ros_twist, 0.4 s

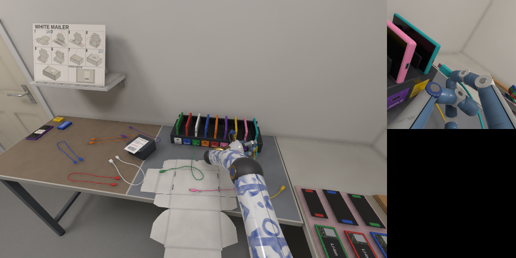R 757 -33 117, 53 -85 1, -85 -53 -2, 13, tips 0 28 101, 6 3 144, -7 4 144. Base. Camera 26 166 720, 79 13 -60, 17 -99 0

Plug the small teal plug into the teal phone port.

twist: {linear: {x: 0.008, y: 0.001, z: -0.001}, angular: {x: 0.00, y: 0.00, z: 0.00}}
gripper: {position: 0.000}
thumb: {thumb_x: 0.000, thumb_y: 0.000, thumb_z: 0.000}
index: {index_x: 0.000, index_y: 0.000, index_z: 0.000}
middle: {middle_x: 0.000, middle_y: 0.000, middle_z: 0.000}
cmd_vel: {linear: {x: 0.000, y: 0.000}, angular: {z: 0.000}}
